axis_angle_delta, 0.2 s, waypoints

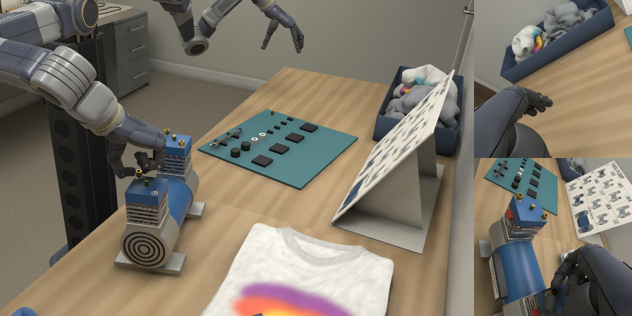R 429 -469 978, 0 0 -100, 50 86 0, 3, tips 20 33 106, 18 59 109, 7 44 71, -10 40 63, -22 39 56. L 374 447 975, 0 0 -100, -97 -26 0, 96, tips 15 12 123, 21 -106 124, 4 -106 125, -13 -107 122, -28 -104 102. Base. Camera 857 -1070 1425, -33 81 -49, 91 40 5

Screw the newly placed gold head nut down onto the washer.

right position: 0.0 0.0 0.0; rotation: 0.09 -0.96 -0.27 0.1; gripper: 0.5; thumb: -0.6 -0.1 0.0; index: 0.4 0.2 0.0; middle: 0.0 0.0 -0.1; ring: 0.0 0.0 -0.1; little: 0.0 0.0 0.0
left position: 0.0 0.0 0.0
base: 0.0 0.0 0.0
